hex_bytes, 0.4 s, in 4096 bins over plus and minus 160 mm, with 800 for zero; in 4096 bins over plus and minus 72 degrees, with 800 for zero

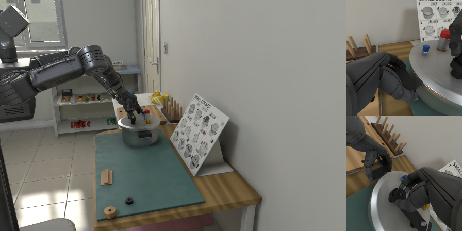R -228 457 1402, -1 100 0, 85 1 53, 22, tips 11 21 104, 20 56 106, 4 55 105, -8 34 50, -18 34 45. L -214 532 1493, 18 77 -62, -96 0 -27, 60, tips 13 -3 105, 18 -76 105, 4 -76 105, -11 -76 102, -23 -77 91. Base. Camera 624, 0 33 94, 100 0 0

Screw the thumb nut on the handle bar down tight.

80881B79780A7F24978DC7FF7878057FD8728047FF88380A8027FE8237F88068107FB8007FD8008008006FC800800800800800800800800800800800800800800800800800800
